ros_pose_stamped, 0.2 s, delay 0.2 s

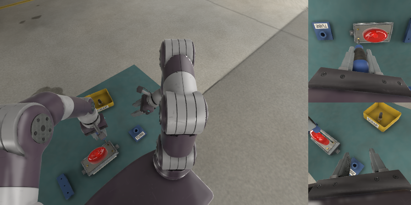R 385 -257 178, 51 52 -69, 72 -70 1, 50. L 374 -49 191, -3 3 -100, 21 98 3, 30. Base. Camera -5 -50 854, 43 -38 -82, -66 -75 0
right_pose: {position: {x: 0.3851, y: -0.2566, z: 0.1784}, orientation: {x: -0.845, y: -0.358, z: -0.366, w: 0.152}}
right_gripper: {position: 0.0505}
left_pose: {position: {x: 0.3738, y: -0.0491, z: 0.1907}, orientation: {x: -0.107, y: -0.994, z: -0.016, w: 0.015}}
left_gripper: {position: 0.0299}
base: {forward: 0.0000, left: 0.0000, turn_left: 0.000}

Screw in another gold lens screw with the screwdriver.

right_pose: {position: {x: 0.3850, y: -0.2564, z: 0.1786}, orientation: {x: -0.845, y: -0.358, z: -0.366, w: 0.152}}
left_pose: {position: {x: 0.3747, y: -0.0473, z: 0.1870}, orientation: {x: -0.550, y: -0.835, z: -0.027, w: 0.005}}
left_gripper: {position: 0.0209}
base: {forward: 0.0000, left: 0.0001, turn_left: 0.000}
